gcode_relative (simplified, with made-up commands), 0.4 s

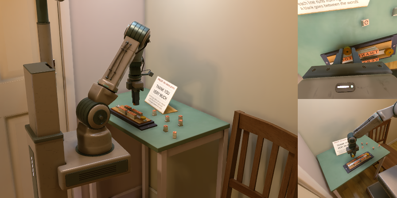R 418 333 67, 1 -1 -100, -4 -100 1, 27. Base. Camera -496 -1549 843, 44 83 -34, 88 -47 0

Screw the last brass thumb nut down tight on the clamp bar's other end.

G91 G1 X-55.3 Y53.2 Z-2.5 A-0.1 B0.1 C30.8 S22.5
